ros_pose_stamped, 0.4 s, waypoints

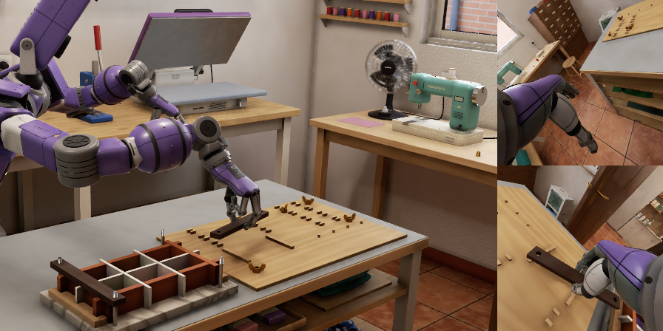R 653 -349 84, 0 -1 -100, 82 -57 1, 22, tips 15 28 124, 24 64 126, 6 65 125, -10 40 58. L 455 302 121, 0 0 -100, -100 0 0, 96, tips 15 12 123, 21 -106 124, 4 -106 125, -13 -107 122. Base. Camera 531 -1898 654, 8 96 -27, 100 -7 4
right_pose: {position: {x: 0.6531, y: -0.3488, z: 0.0842}, orientation: {x: 0.886, y: 0.464, z: -0.003, w: 0.006}}
right_gripper: {position: 0.0216}
right_thumb: {thumb_x: 0.0151, thumb_y: 0.0279, thumb_z: 0.1240}
right_index: {index_x: 0.0237, index_y: 0.0645, index_z: 0.1255}
right_middle: {middle_x: 0.0065, middle_y: 0.0647, middle_z: 0.1250}
right_ring: {ring_x: -0.0098, ring_y: 0.0404, ring_z: 0.0581}
left_pose: {position: {x: 0.4552, y: 0.3016, z: 0.1214}, orientation: {x: 0.708, y: -0.707, z: -0.001, w: 0.001}}
left_gripper: {position: 0.0960}
left_thumb: {thumb_x: 0.0150, thumb_y: 0.0120, thumb_z: 0.1231}
left_index: {index_x: 0.0211, index_y: -0.1056, index_z: 0.1242}
left_middle: {middle_x: 0.0040, middle_y: -0.1062, middle_z: 0.1253}
left_ring: {ring_x: -0.0126, ring_y: -0.1069, ring_z: 0.1215}
base: {forward: 0.0000, left: 0.0000, turn_left: 0.000}

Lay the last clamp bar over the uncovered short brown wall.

right_pose: {position: {x: 0.6096, y: -0.4029, z: 0.1001}, orientation: {x: 0.747, y: 0.665, z: -0.006, w: 0.009}}
right_gripper: {position: 0.0072}
right_thumb: {thumb_x: 0.0159, thumb_y: 0.0391, thumb_z: 0.1207}
right_index: {index_x: 0.0228, index_y: 0.0582, index_z: 0.1234}
right_middle: {middle_x: 0.0062, middle_y: 0.0593, middle_z: 0.1231}
right_ring: {ring_x: -0.0098, ring_y: 0.0411, ring_z: 0.0569}
left_pose: {position: {x: 0.4553, y: 0.3017, z: 0.1212}, orientation: {x: 0.707, y: -0.707, z: 0.000, w: 0.000}}
base: {forward: 0.0005, left: 0.0003, turn_left: 0.000}
